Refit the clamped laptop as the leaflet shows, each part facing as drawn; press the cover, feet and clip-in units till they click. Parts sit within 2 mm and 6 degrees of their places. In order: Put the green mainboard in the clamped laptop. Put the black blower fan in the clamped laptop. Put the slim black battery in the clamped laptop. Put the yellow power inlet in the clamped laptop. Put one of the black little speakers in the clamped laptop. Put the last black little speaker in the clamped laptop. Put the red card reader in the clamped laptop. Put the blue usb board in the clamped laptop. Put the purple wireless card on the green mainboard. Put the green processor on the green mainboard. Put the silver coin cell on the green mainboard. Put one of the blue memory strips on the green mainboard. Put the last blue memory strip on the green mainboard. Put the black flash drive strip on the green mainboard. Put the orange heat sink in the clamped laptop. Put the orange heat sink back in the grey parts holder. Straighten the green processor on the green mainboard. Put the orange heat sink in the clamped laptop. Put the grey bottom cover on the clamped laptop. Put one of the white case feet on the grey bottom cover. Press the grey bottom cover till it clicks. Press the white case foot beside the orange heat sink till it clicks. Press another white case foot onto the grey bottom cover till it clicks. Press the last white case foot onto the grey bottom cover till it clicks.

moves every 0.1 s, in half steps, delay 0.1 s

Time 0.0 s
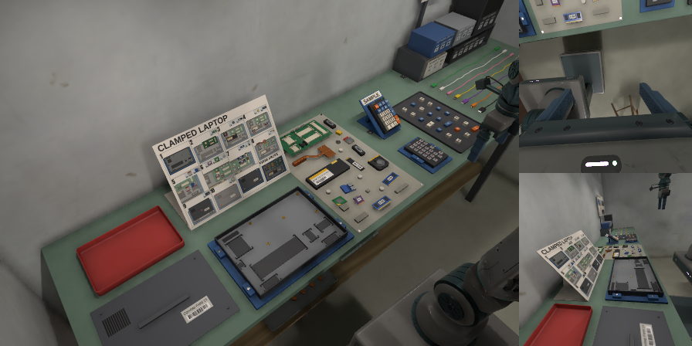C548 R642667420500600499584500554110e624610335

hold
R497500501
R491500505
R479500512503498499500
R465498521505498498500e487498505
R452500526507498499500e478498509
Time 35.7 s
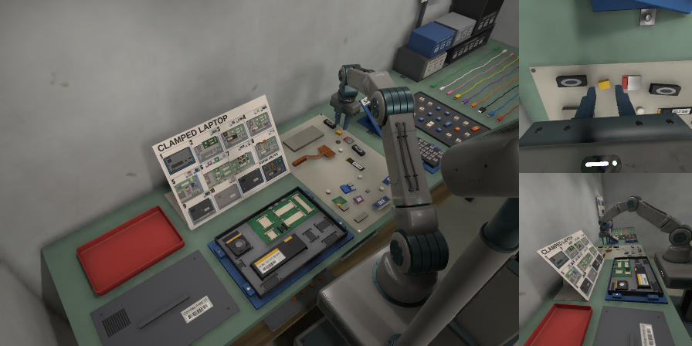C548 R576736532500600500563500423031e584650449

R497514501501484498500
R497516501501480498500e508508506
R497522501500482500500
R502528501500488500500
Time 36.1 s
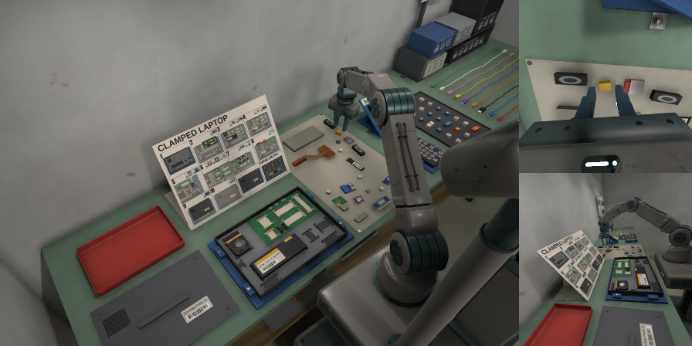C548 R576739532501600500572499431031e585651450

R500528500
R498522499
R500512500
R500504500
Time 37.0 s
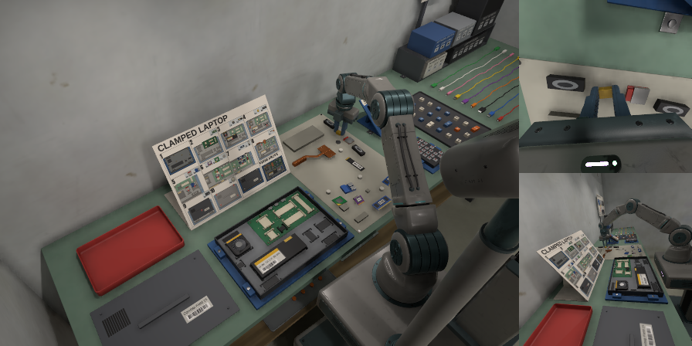C548 R576745532501600500575499434021e585654451

R500490500
R500474500
R496452494
R489436481500502500500
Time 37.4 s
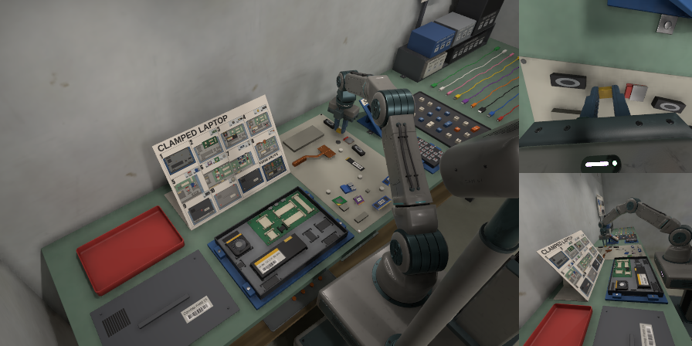C548 R576741532501600500575499434021e585653451

R475438461
R458456435500502500500
R445478417498504499500
R440492409498504499500
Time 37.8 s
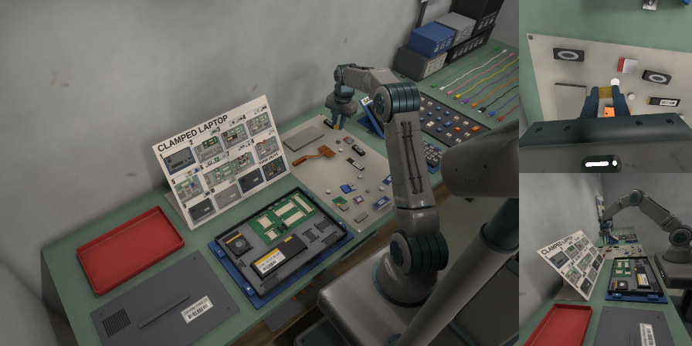C548 R569730522501600501574500433021e583642442

R438498408500504500500
R441500407499504502500
R441500407
R440500408498504499500
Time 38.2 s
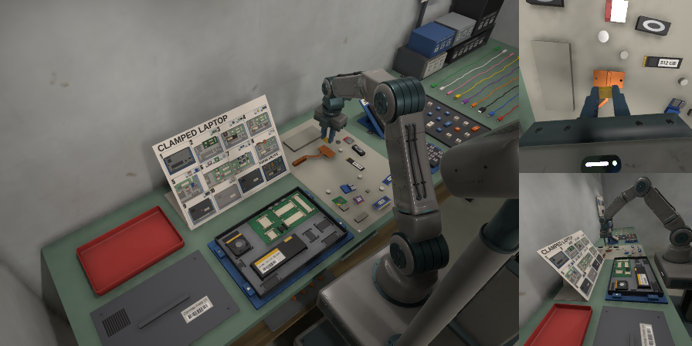C548 R556730502501600501572500430021e578631429

R438498408
R438498408500504500500
R441498407
R441500407499504502500
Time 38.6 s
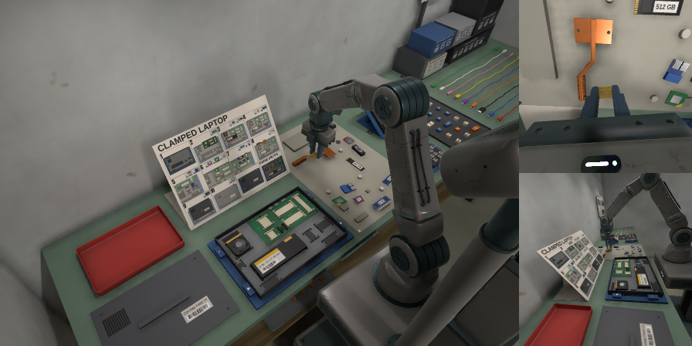C548 R543730482501600501570500428021e574623417

R440500409498504499500
R440500409498504499500e493482459
R441500407
R441498407499504502500
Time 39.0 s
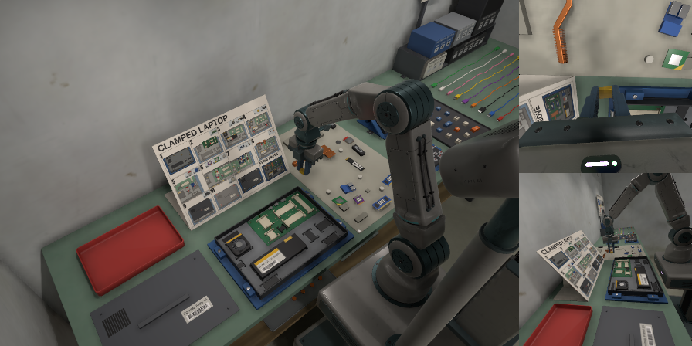C548 R531730462501600500568499427021e572619407

R438498408
R438500408500504500500
R440500409500504500500
R441500407
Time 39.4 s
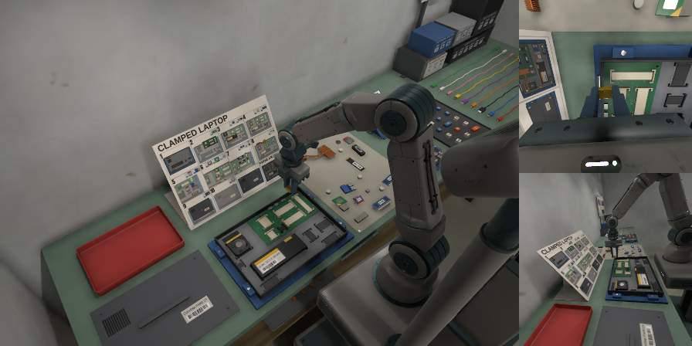C548 R518730443501600501566500425021e569616398

R441500407500504500500
R441500407
R441500407497504501500
R441500407497504501500
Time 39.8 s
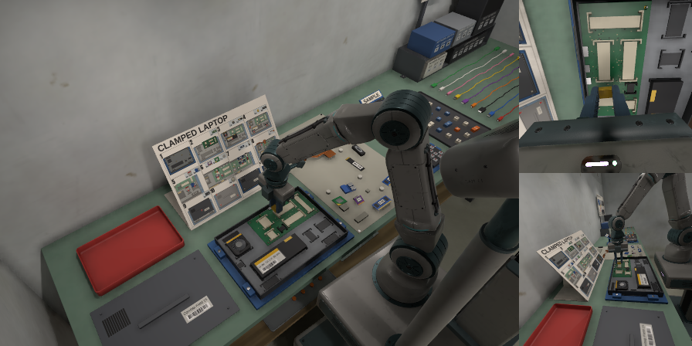C548 R505730423501600501564500423021e566616392

R441500407
R439500406500504500500
R441500407
R441500407500504500500
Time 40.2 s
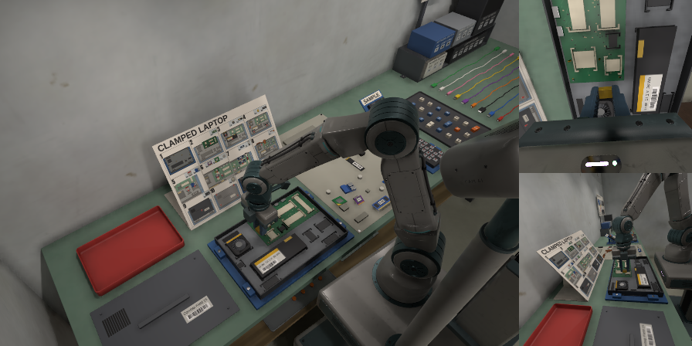C548 R493730403501600500561500421021e560617387

R445506413
R449516422499502502500
R464528442499502502500
R481536471
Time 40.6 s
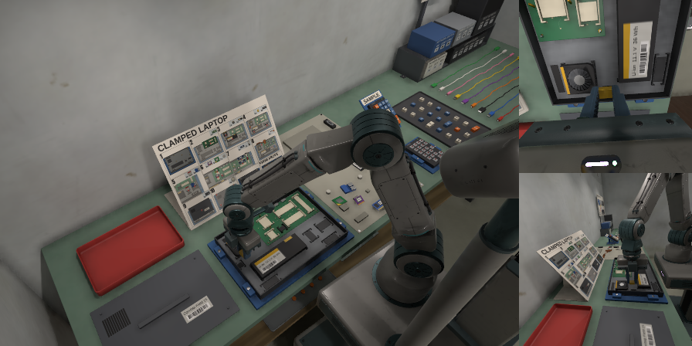C548 R481732386501600501560500420021e551620382

R495530493e480512508
R500514500
hold
hold
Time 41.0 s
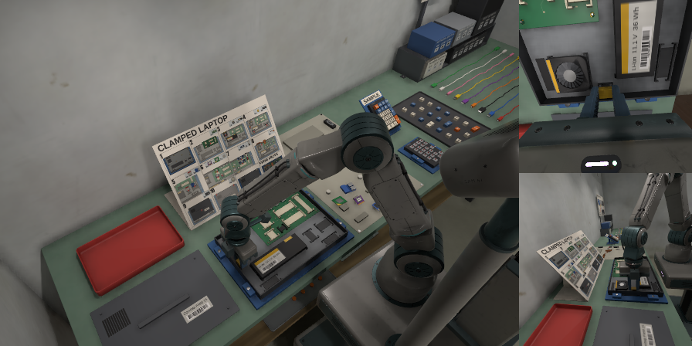C548 R480737383501600500560500420021e547622383

hold
R501504503
R501508503
R500510500
R500510500500502500500
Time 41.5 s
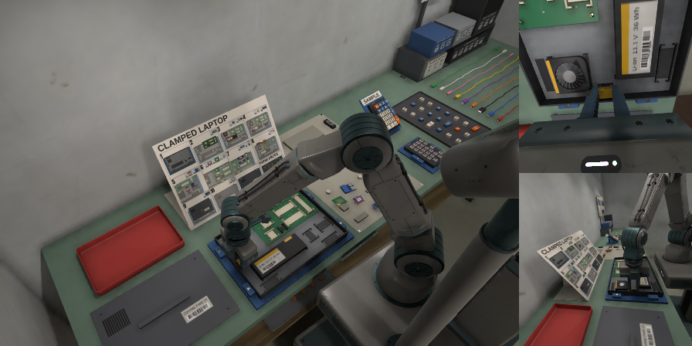C548 R480738384501600500560500420021e546622383

R500514500
R500516500
R500520500
R500522500
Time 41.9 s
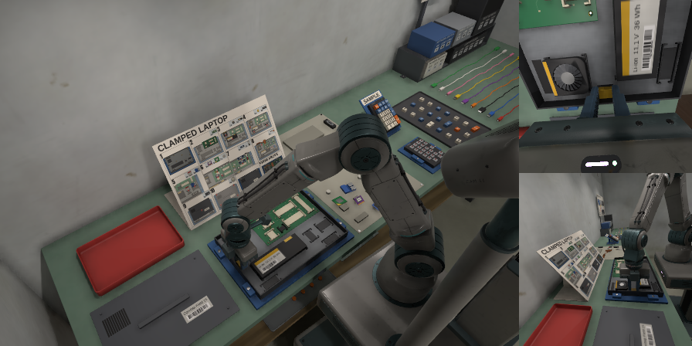C548 R480739383501600501559500419021e545623383

hold
hold
R500508500
R500496500
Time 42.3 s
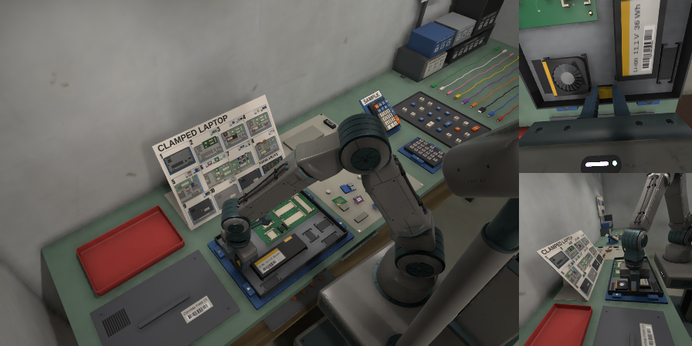C548 R480739383500600501559500419021e545623383

R500494500
hold
hold
R500494500500500500510
R500494500500500500507
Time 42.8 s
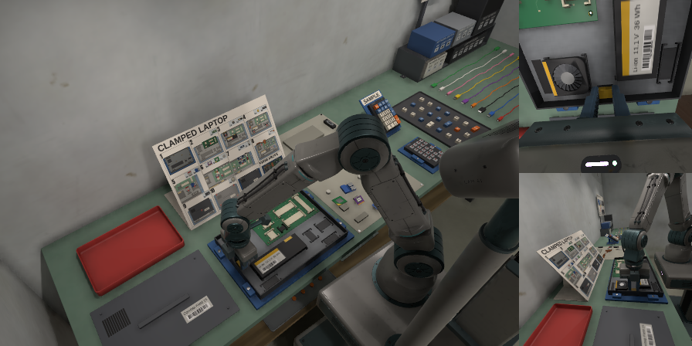C548 R480739383501600501559500419021e546623383

hold
hold
R501490503
R503472504
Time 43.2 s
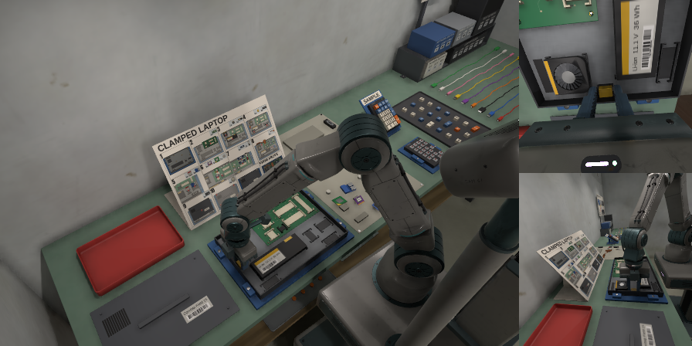C548 R480738383501600501559500419028e546623383

R512460521
R527458549
R541468576
R548482588
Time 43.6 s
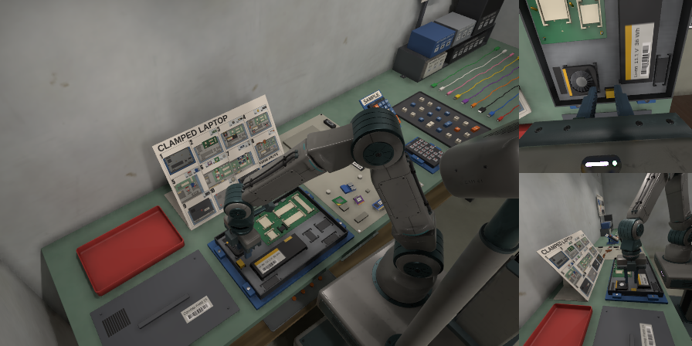C548 R484730391501600501559500419028e552620383

R549494595500500500537
R551500596
R553502597
R553500597
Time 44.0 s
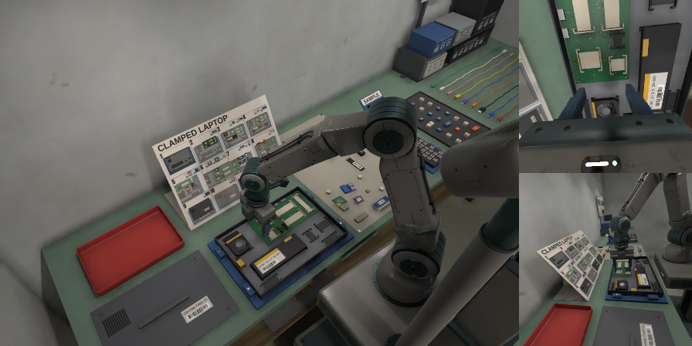C548 R494729410501600500559500419065e559617388

R553500597
R553500597
R553500597
R552500599
